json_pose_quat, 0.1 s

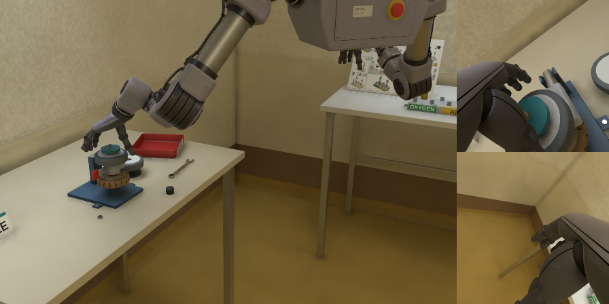R 522 -339 325, 0 0 -100, 100 0 0, 96, tips 15 -12 123, 26 105 124, 5 106 125, -16 106 122, -40 102 103. L 389 561 152, 0 0 -100, -67 -74 0, 96, tips 15 25 117, 27 -117 117, 5 -117 119, -17 -117 115, -41 -108 99. Base. Camera -1124 726 737, 88 -31 -37, -34 -94 0
{"right": {"position": [0.522, -0.339, 0.325], "rotation": [0.000, 0.707, 0.707, 0.000], "gripper": 0.096, "thumb": [0.015, -0.012, 0.123], "index": [0.026, 0.105, 0.124], "middle": [0.005, 0.106, 0.125], "ring": [-0.016, 0.106, 0.122], "little": [-0.040, 0.102, 0.103]}, "left": {"position": [0.389, 0.561, 0.152], "rotation": [0.000, 0.934, -0.357, 0.000], "gripper": 0.096, "thumb": [0.015, 0.025, 0.117], "index": [0.027, -0.117, 0.117], "middle": [0.005, -0.117, 0.119], "ring": [-0.017, -0.117, 0.115], "little": [-0.041, -0.108, 0.099]}, "base": [0.000, 0.000, 0.000]}

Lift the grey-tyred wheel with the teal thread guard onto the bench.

{"left": {"position": [0.389, 0.561, 0.144], "rotation": [-0.001, 0.934, -0.357, 0.000], "thumb": [0.015, 0.024, 0.117], "index": [0.028, -0.116, 0.118], "ring": [-0.018, -0.116, 0.116], "little": [-0.042, -0.110, 0.097]}}
